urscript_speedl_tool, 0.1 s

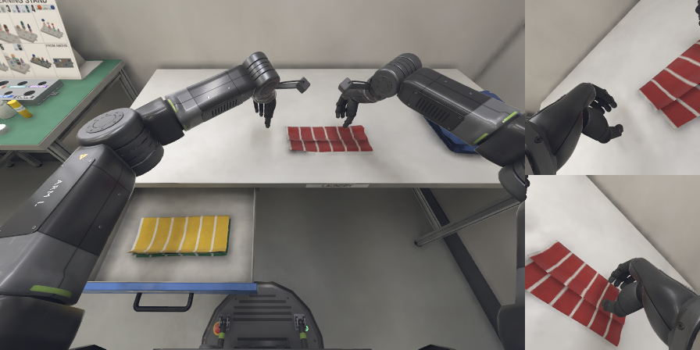R 272 406 532, 0 100 0, -11 0 99, 36, tips 15 22 125, 21 72 125, 4 72 125, -13 72 122, -28 75 109. L 20 405 532, 0 100 0, -10 0 -99, 36, tips 15 -21 124, 21 -72 126, 4 -72 126, -13 -72 122, -28 -74 109. Base. Head 0 47. Camera 1296, 0 81 59, 100 0 0

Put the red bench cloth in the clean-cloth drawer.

speedl(in_tool([0.000, 0.000, 0.000, 0.00, 0.00, 0.00]), a=5) # right
rq_move(161) # right
set_thumb([0.000, 0.000, 0.000]) # right
set_index([0.000, 0.000, 0.000]) # right
set_middle([0.000, 0.000, 0.000]) # right
set_ring([0.000, 0.000, 0.000]) # right
set_little([0.000, 0.000, 0.000]) # right
speedl(in_tool([0.000, 0.000, 0.000, 0.00, 0.00, 0.00]), a=5) # left
rq_move(161) # left
set_thumb([0.000, 0.000, 0.000]) # left
set_index([0.000, 0.000, 0.000]) # left
set_middle([0.000, 0.000, 0.000]) # left
set_ring([0.000, 0.000, 0.000]) # left
set_little([0.000, 0.000, 0.000]) # left
set_base([0.028, -0.223, 0.01])
set_head([0.00, 0.00])
